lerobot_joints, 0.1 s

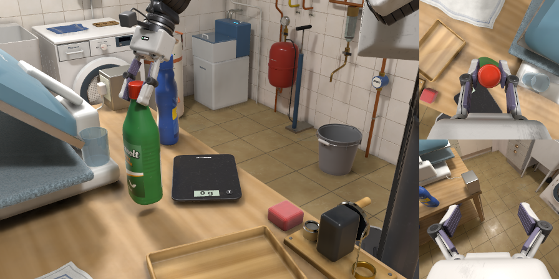R joints 162 16 125 132 -25 15, 605 -226 449, 80 38 -46, 44 -90 2, 96. L joints 144 47 86 -88 -53 -81, 551 686 292, 15 55 -82, 97 -24 1, 34. Torso joints 788. Camera 159 1383 589, 29 -85 -45, -95 -32 0
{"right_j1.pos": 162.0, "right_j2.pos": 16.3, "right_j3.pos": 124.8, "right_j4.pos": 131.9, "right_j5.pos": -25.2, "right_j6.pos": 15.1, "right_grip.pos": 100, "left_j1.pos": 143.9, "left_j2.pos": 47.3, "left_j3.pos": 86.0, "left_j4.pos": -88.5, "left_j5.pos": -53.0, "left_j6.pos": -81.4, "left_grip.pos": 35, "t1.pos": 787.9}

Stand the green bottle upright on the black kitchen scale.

{"right_j1.pos": 161.9, "right_j2.pos": 16.1, "right_j3.pos": 124.6, "right_j4.pos": 131.9, "right_j5.pos": -25.3, "right_j6.pos": 15.2, "right_grip.pos": 100, "left_j1.pos": 148.4, "left_j2.pos": 45.2, "left_j3.pos": 96.6, "left_j4.pos": -91.1, "left_j5.pos": -57.3, "left_j6.pos": -72.3, "left_grip.pos": 29, "t1.pos": 787.9}
